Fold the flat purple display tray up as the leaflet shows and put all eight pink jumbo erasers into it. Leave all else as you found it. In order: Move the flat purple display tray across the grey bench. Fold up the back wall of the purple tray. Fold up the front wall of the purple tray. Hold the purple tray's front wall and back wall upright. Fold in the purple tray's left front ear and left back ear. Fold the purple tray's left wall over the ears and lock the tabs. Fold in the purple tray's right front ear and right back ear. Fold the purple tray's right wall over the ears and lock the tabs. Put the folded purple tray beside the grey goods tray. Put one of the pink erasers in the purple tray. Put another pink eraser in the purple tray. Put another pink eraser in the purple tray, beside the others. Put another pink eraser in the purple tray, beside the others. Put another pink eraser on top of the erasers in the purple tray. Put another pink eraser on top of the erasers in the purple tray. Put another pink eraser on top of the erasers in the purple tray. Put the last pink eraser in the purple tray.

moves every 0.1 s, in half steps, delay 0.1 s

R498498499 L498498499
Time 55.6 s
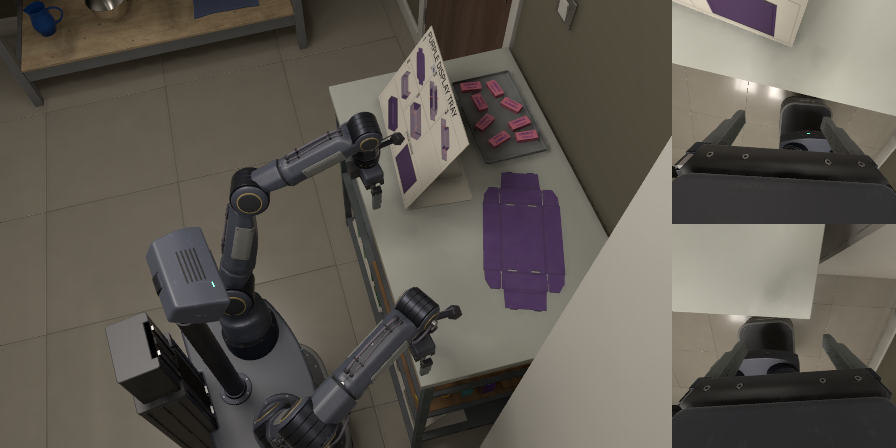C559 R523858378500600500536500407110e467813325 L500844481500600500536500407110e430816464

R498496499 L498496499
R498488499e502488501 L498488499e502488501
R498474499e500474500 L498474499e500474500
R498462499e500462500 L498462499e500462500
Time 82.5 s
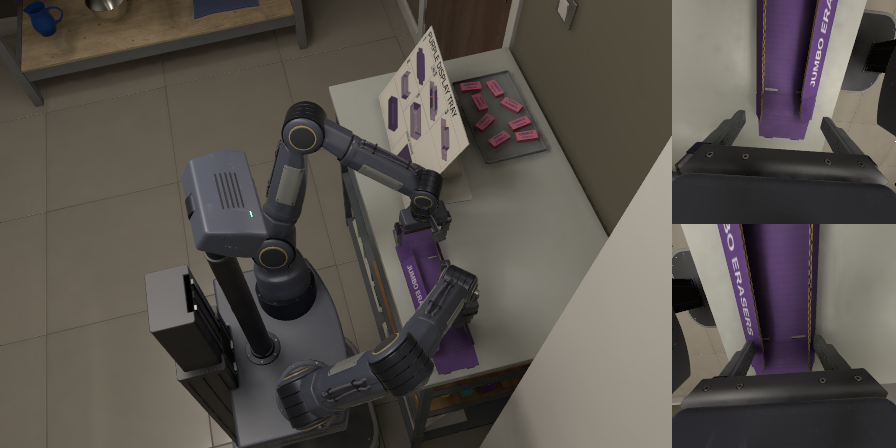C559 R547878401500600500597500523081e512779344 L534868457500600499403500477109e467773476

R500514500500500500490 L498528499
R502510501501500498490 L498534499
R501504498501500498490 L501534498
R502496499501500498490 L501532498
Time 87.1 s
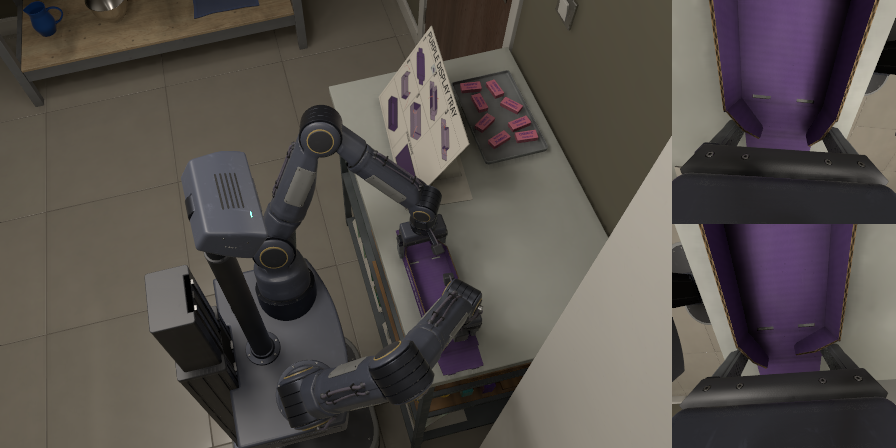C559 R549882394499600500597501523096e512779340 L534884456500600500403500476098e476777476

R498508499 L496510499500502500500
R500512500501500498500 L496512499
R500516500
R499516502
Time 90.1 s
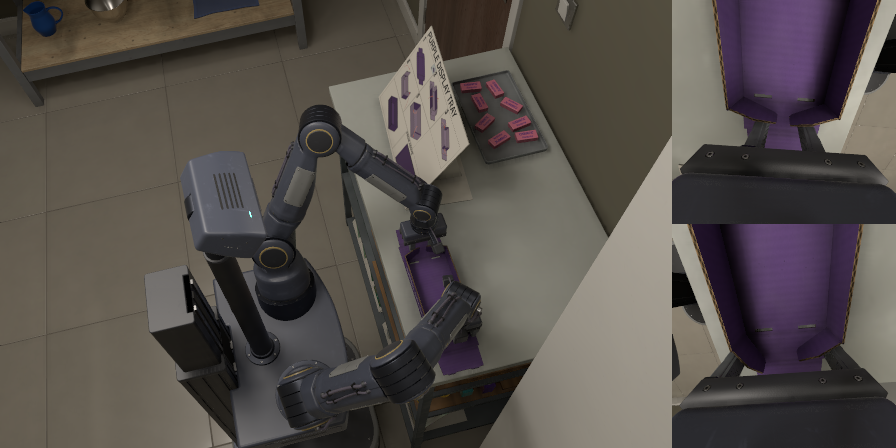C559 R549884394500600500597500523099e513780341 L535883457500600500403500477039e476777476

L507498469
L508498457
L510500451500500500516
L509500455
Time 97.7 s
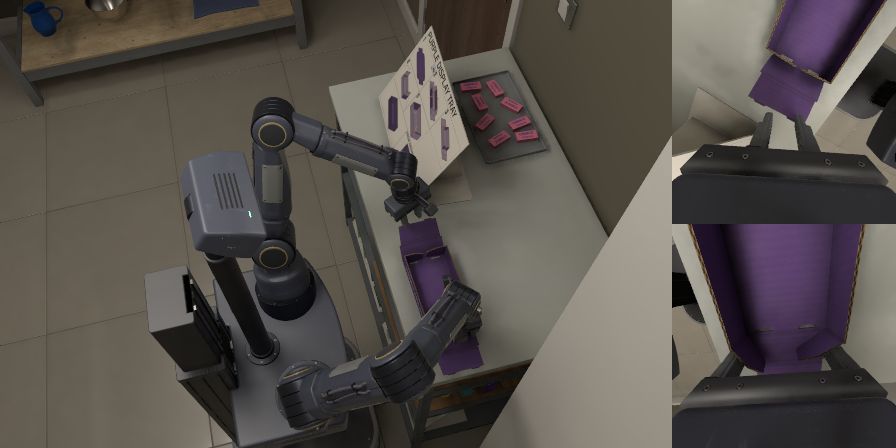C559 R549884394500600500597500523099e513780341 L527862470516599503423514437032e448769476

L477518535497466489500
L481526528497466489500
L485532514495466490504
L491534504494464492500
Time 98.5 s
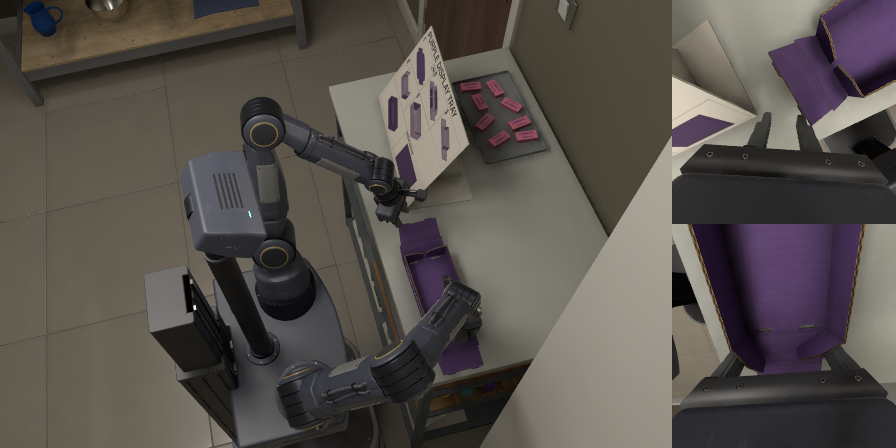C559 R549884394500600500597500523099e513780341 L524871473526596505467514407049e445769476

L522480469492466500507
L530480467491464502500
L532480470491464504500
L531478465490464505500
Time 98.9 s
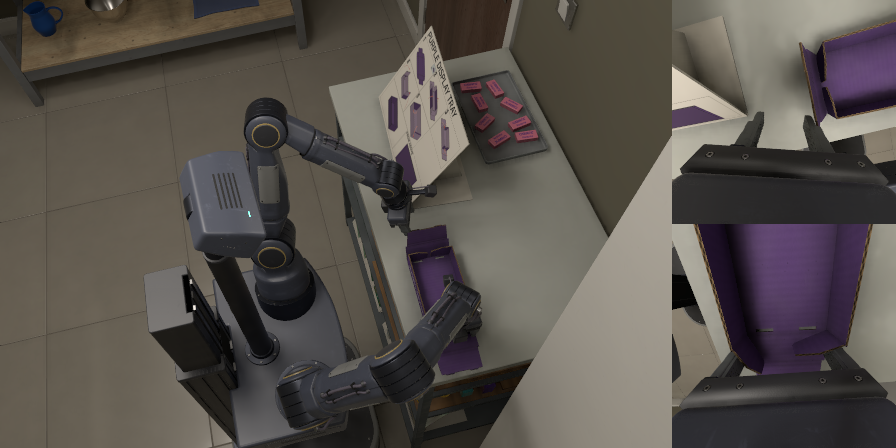C559 R549884394500600500598500521099e513780341 L529866467524597505491507401056e449769475

L526480460490464507500
L522488452492464506500
L521498444492466506500
L519512443494476505500
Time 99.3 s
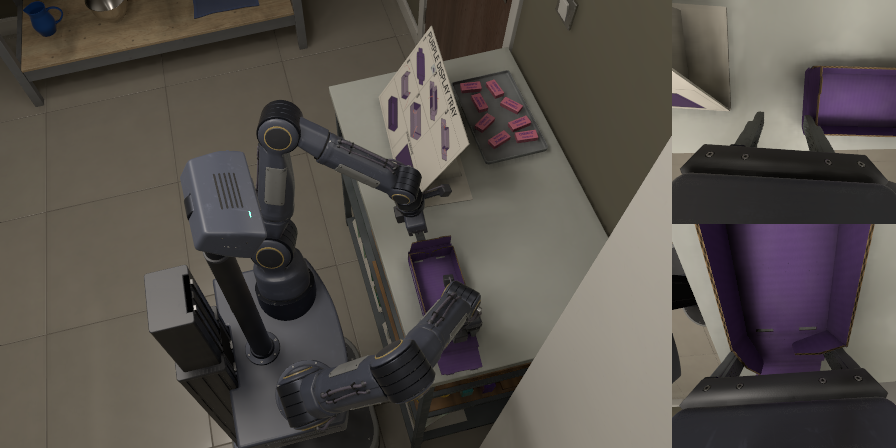C559 R549884394500600500598500522099e513780341 L534864457518598504517501402056e457769473

L515528448496488501494
L510540457
L505544468499500498486
L502546480500500500500
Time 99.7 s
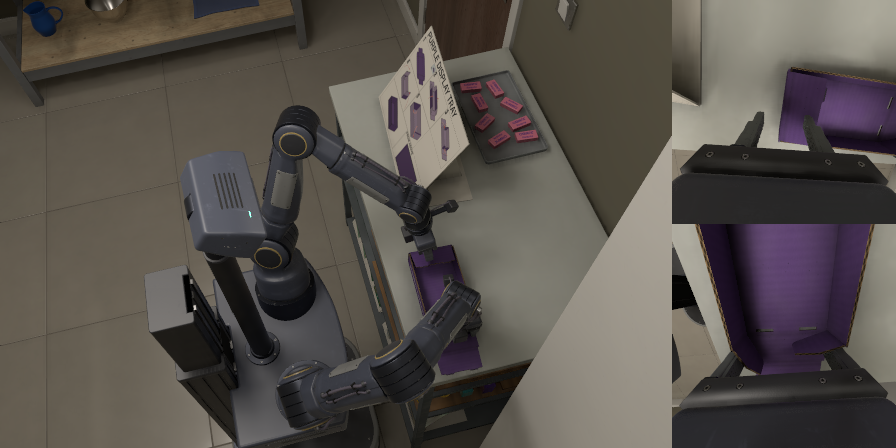C559 R549884394500600500598500522099e513780341 L537871448518598504523499403050e465770469

L501546488500500500487
L501540498
L499530510500500500486
L500518515
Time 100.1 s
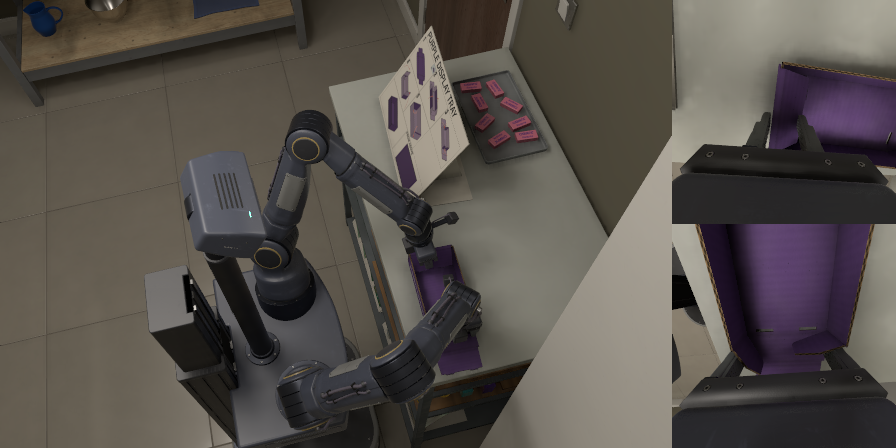C559 R549884394500600500598500522099e513780341 L537879448517598504523500403025e471772468

L500508508500502500489
L497502510
L497502510502500501500
L497504510
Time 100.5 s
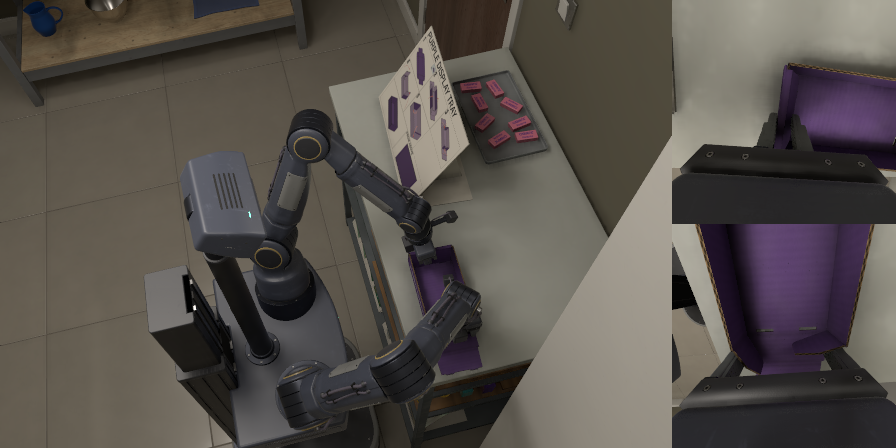C559 R549884394500600500598500522099e513780341 L537880449518598502522498402019e471772469

L498504508504498501491
L498504508504498501491
L498504506504498501492
L498506506503498503492
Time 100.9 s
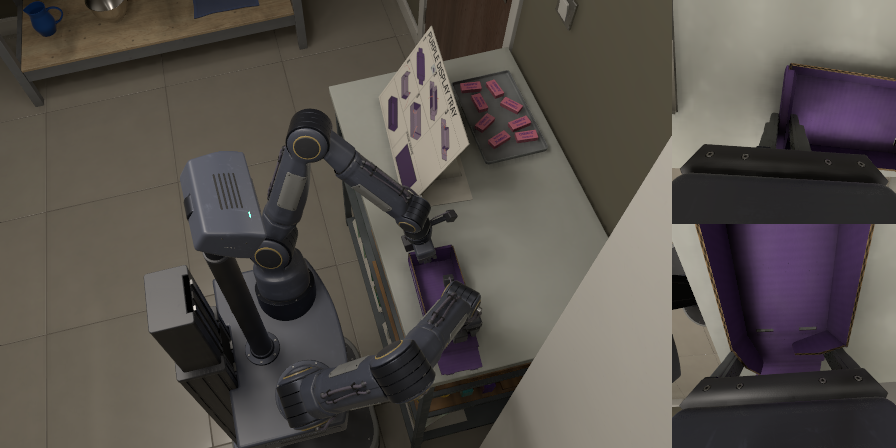C559 R549884394500600500598500522099e513780341 L537880449519598502522498402014e470772469

L499510504503498503493
L500512500503498503495
L500516500501498502495
L500522500499498502495
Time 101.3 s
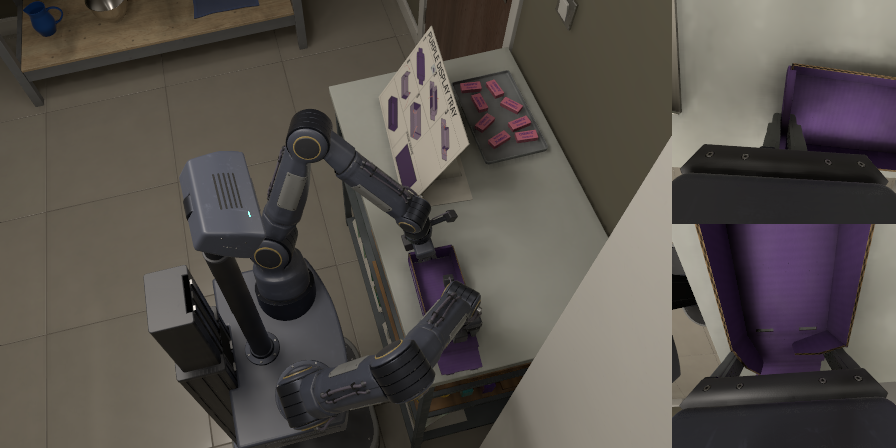C559 R549884394500600500598500522099e513780341 L537880450518598504521500402009e471772469

L500526500
L500530500
L500532500
L500534500
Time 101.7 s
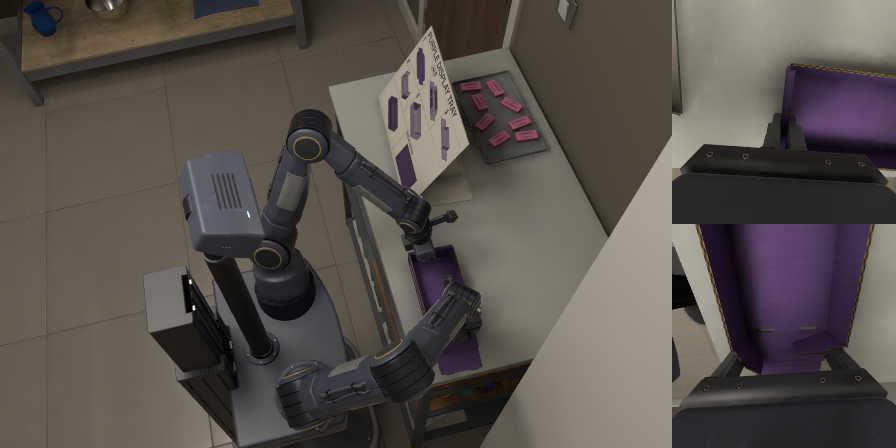C559 R549884394500600500598500522099e513780341 L537880450518598504520500402009e471772469

hold
hold
hold
R503502497500504500500 L498518499498500501500
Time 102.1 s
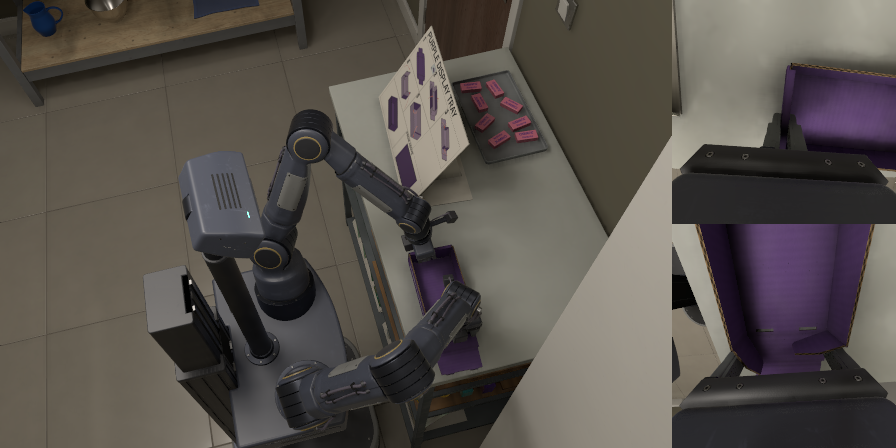C559 R549884394500600500598500522099e513780341 L537880450518598504520500402009e471772469

R508492494500508500463 L499508498498504501500
R510490486501508498500 L499506498499504502500
R504494485501504498460 L498504499500504500500
R500498492
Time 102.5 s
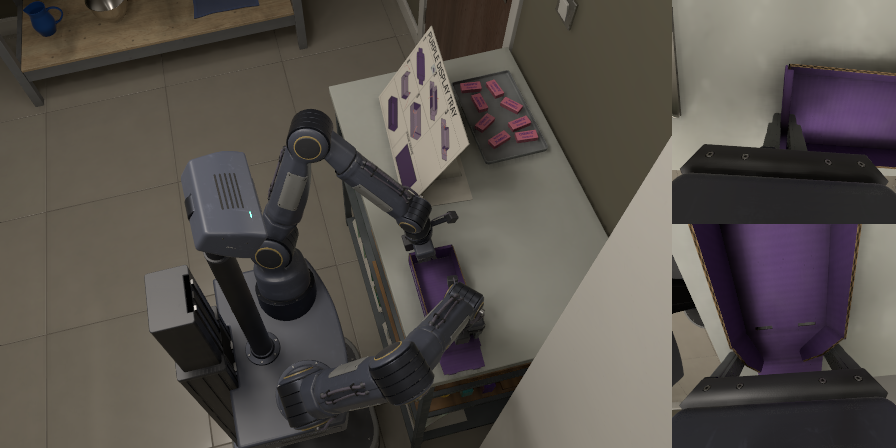C559 R550883392500600501598500517094e512780340 L538880450518598503518500402008e471772469

R498498501498500499490
R498498506500500500490
R499500504500500500483
R498500501
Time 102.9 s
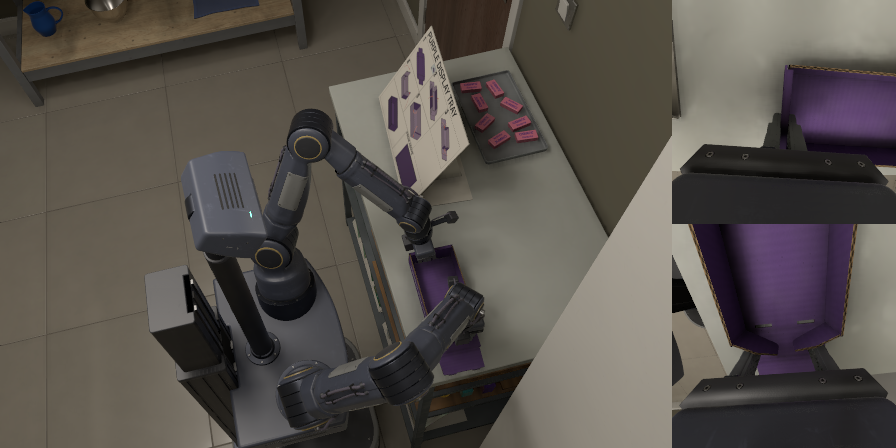C559 R551883392500600500599500517080e512779340 L538880450518598503517500402008e471772469

R498500501500500500460
hold
hold
hold
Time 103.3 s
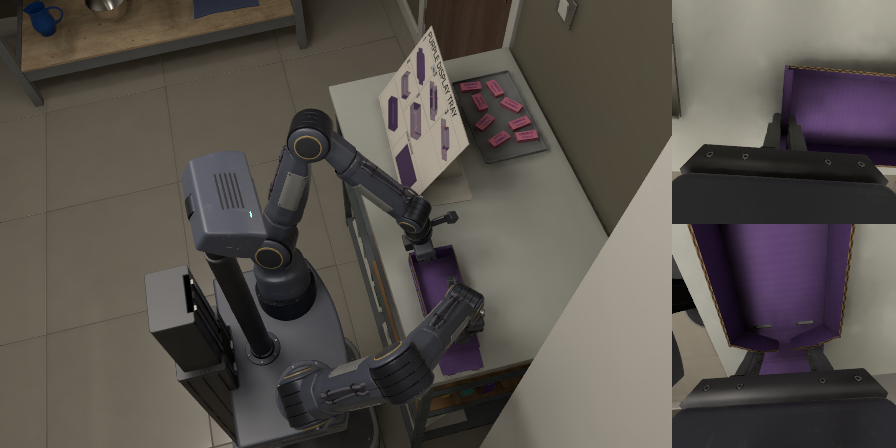C559 R550883392500600500598500517041e512779340 L538880450518598503517500402008e471772469

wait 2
R498500501
R496500515
R493500531
R490498543
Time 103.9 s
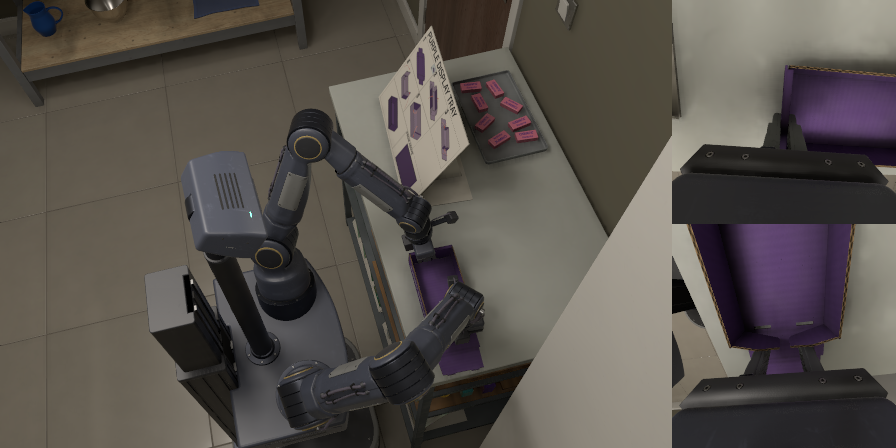C559 R550883394500600500599500517040e513780342 L538880450518598503517500402008e471772469

R490498549500500500517
R490500547
R491500537501500498532
R494500519
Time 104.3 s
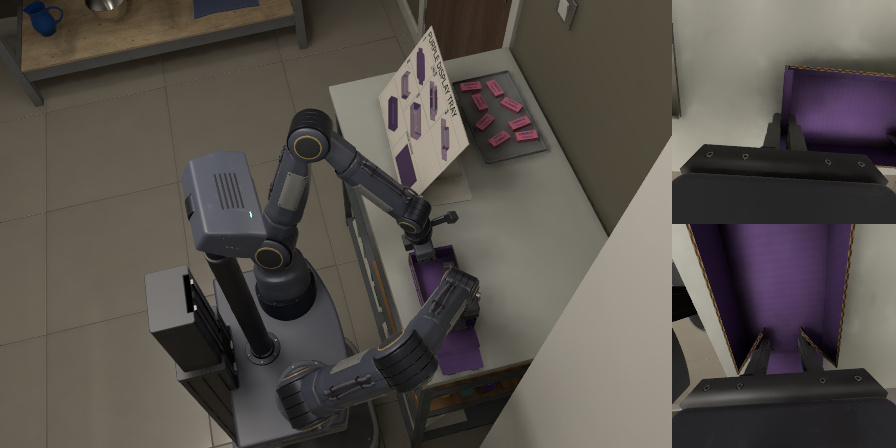C559 R548883404500600500599500517040e515781348 L537880450518598503517500401008e471772469

hold
hold
R498498499
hold
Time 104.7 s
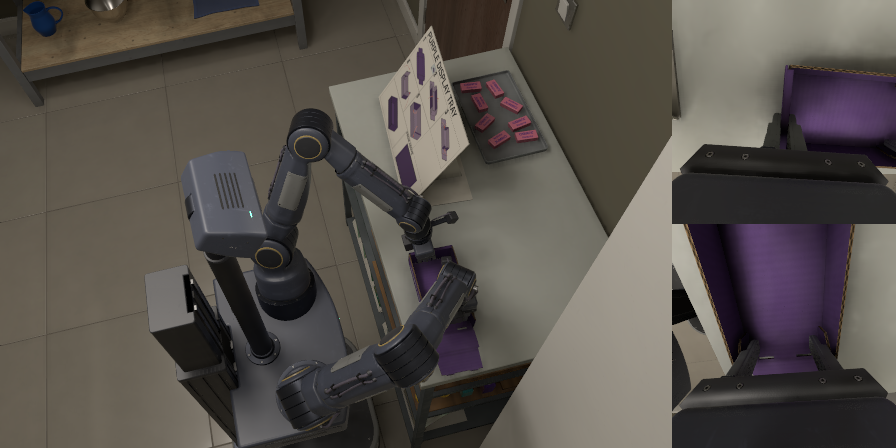C559 R548883405501600500599499517071e515781348 L537880449518598503517500401008e471772469

R499498496
R502498478
R507498456500500500539
R509498432
R514498417
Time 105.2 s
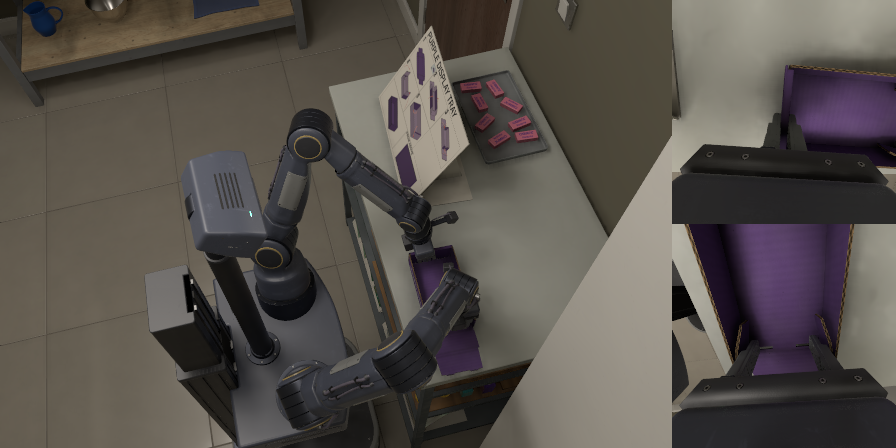C559 R549882399501600500598499517071e514780345 L537880449518598503517500401008e471772469

R514498410
R513496418
R510496438
R506498458
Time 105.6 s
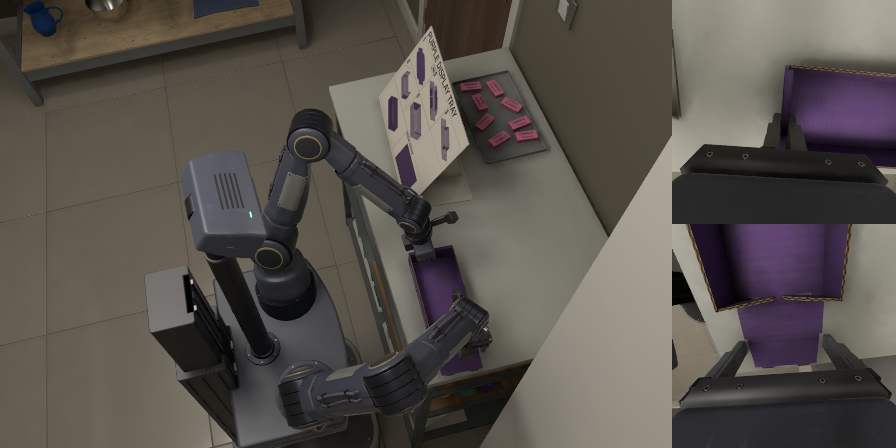C559 R553882380501600501598499517110e508778333 L537880449518598503517500401008e471772469

R501500482
R500502494
R498502499
hold
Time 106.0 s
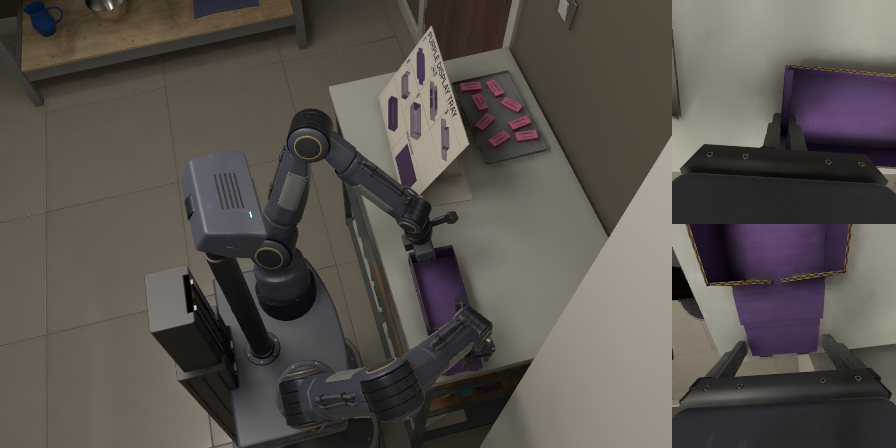C559 R553882378501600500598499517110e508778332 L537880449518598503517500401008e471772469

R498500499
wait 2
R499500498
R498502493499498502500
R498508493
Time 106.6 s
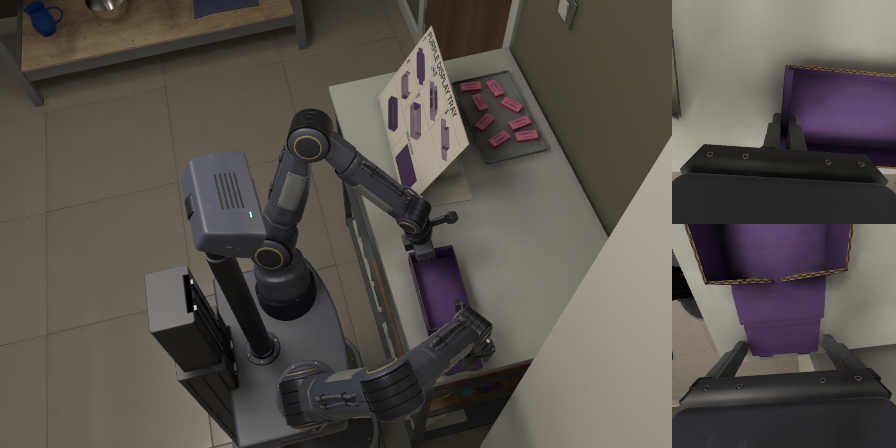C559 R553883377500600500598500518110e508778332 L537880449518598503517500401008e471772469

R499512498
R498510499
hold
hold
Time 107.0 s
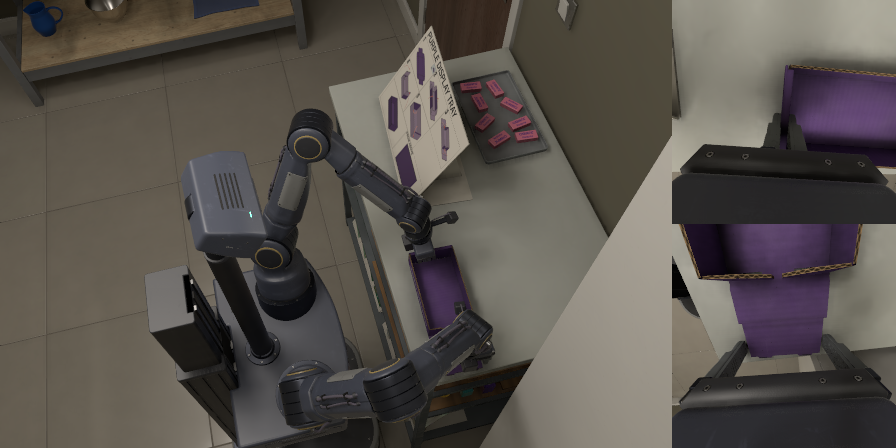C559 R553884377500600500598500518110e509779332 L537880449518598503517500401008e471772469

R498500499500500500475
hold
hold
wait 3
R498498501
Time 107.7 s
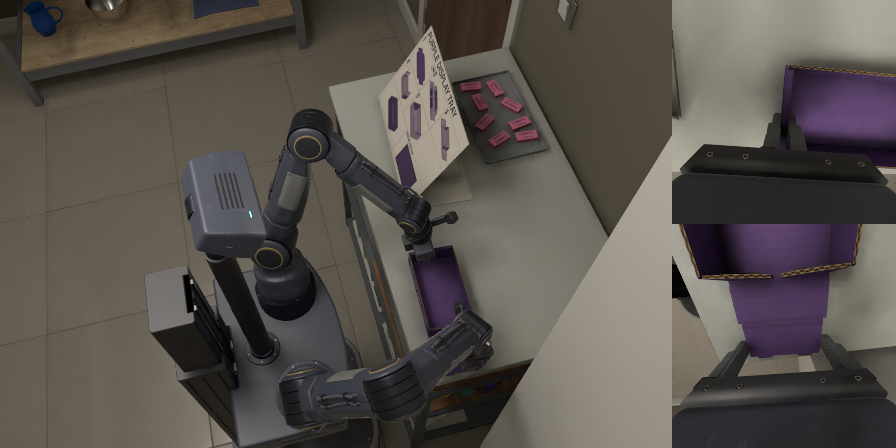C559 R553884377500600500598500518103e509779332 L537880449518598503517500401008e471772469

R499488502
R499476504
R498464508
R495462511
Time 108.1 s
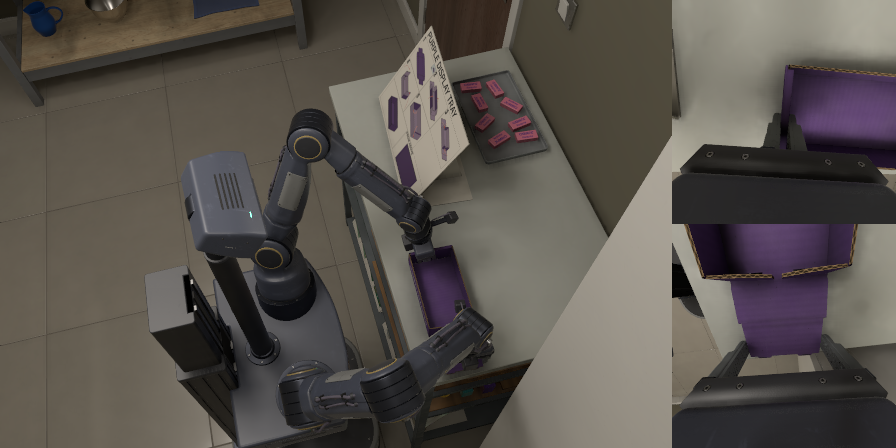C559 R553880377500600499598500518103e507777332 L537880450518598502517499401008e470772470

R494458519
R493458525
R492458535
R490464541
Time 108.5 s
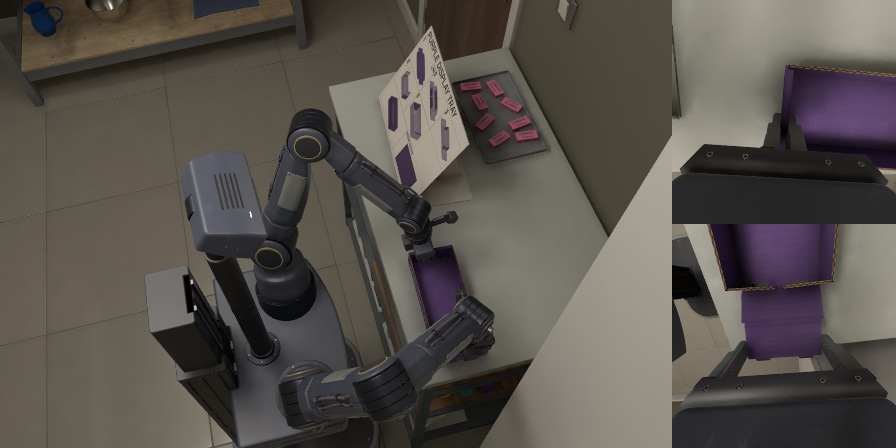C559 R552872381500600499598501518103e504776333 L537880450518598503517500401008e470772469

R490468547
R490474547
R490480549
R489488545
